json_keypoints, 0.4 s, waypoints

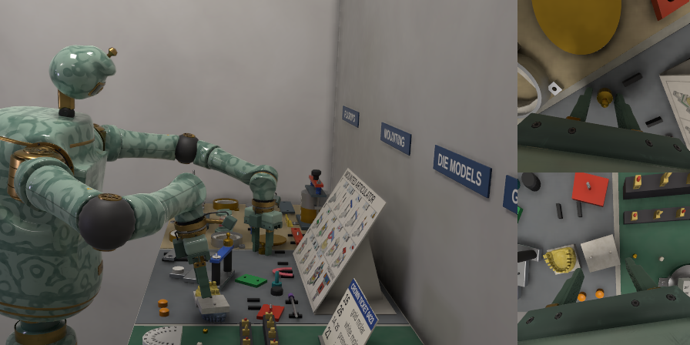R 418 -220 932, 20 3 -98, 15 -99 0, 73. L 583 231 865, 0 1 -100, 70 -71 -1, 39. Base. Camera 441 -1476 1426, 7 98 -19, 100 -7 3
{"right": {"points": [394.3, -224.1, 1049.2, 410.7, -173.9, 931.8, 424.8, -266.1, 931.4]}, "left": {"points": [582.3, 229.5, 985.0, 603.4, 209.9, 864.8, 561.8, 252.0, 865.2]}, "base": [0.0, 0.0, 0.000]}

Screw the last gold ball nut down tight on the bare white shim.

{"left": {"points": [582.4, 229.9, 984.5, 594.5, 219.4, 864.4, 571.2, 243.0, 864.6]}, "base": [-0.1, 0.0, 0.000]}
